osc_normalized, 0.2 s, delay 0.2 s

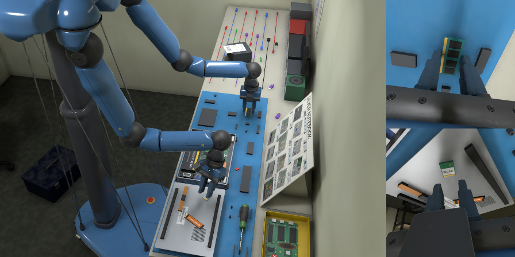R 467 -251 72, -18 -33 -93, 88 -47 0, 26. L 577 312 38, 0 0 -100, 100 0 0, 32. Base. Camera 624 -1194 1259, -15 73 -67, 98 20 -1

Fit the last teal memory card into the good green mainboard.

[0.000, 0.000, 0.000, 0.000, 0.000, 0.000, 0.45, 0.000, 0.002, -0.011, 0.000, 0.000, 0.000, 0.31, 0.000, 0.000, 0.000]
